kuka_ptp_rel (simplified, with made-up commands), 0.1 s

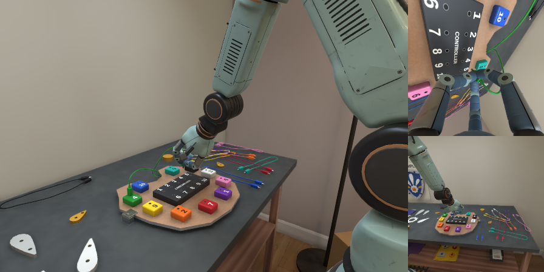R joints 18 14 132 -11 -16 14, 459 -154 867, 61 -19 -77, 73 -26 63, 2, tips 0 -7 144, 10 2 144, -10 3 144. Torso joints 189. Base. Camera 32 391 1143, 53 -80 -27, -83 -56 3

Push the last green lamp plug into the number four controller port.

PTP_REL {A1 -0.01, A2 0.81, A3 -0.12, A4 0.30, A5 -0.12, A6 -0.84}
GRIP(19.0)
SET_thumb({thumb_x 0.0, thumb_y 0.0, thumb_z 1.0})
SET_middle({middle_x 0.0, middle_y 0.1, middle_z 1.1})
